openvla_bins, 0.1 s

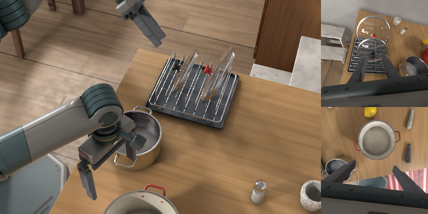R -116 161 1150, 0 63 77, -63 60 -49, 128. L -5 -219 1544, 62 73 29, -21 51 -83, 50. Camera 1267, 0 -63 -78

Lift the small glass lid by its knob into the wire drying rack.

done
